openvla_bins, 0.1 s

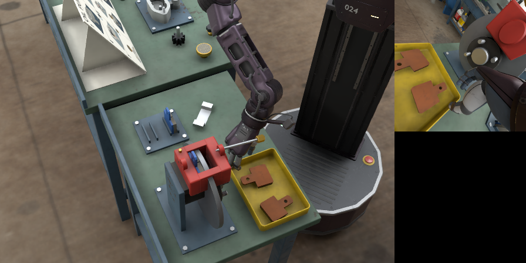R 120 70 1300, 7 51 85, -69 65 -33, 38, tips 13 14 104, 20 66 105, 5 64 105, -8 35 53, -18 33 48. Base. Camera 1952, 0 -59 -81

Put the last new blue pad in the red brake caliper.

120 119 129 131 110 101 108 128 129 128 128 128 128 128 127 128 128 128 128 128 128 128 128 128 128
